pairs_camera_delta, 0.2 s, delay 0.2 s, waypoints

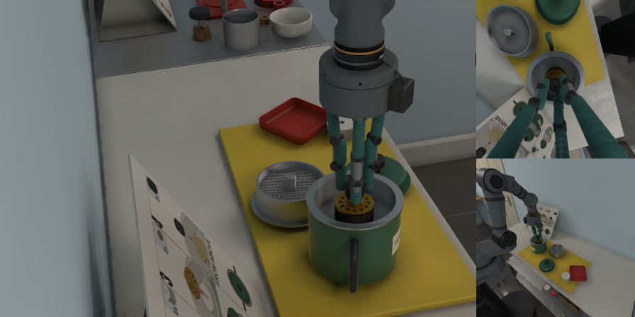R 164 38 1117, 6 83 56, 89 -30 34, 27. Base. Camera 815, -6 -83 -56

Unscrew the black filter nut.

position x=-1 y=+0 z=-1 rotation rx=-1.0 ry=-12.8 rz=-8.7 grip=-10 | base forward=+0 left=+0 turn_left=+0.0
